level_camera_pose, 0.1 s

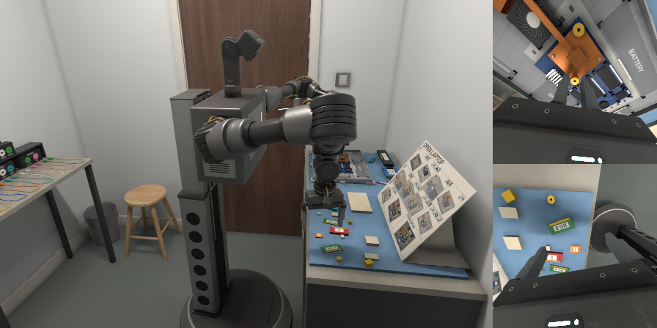R 226 605 862, 0 100 0, -100 0 -10, 110. L 452 644 1524, 0 100 0, 43 0 -90, 22. Base. Camera 1509, -2 40 92, 100 4 0
R556651465500600500400500490110 L613661631500600500543500410022 B500500500

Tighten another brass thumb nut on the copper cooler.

L613661631500600500544500410022
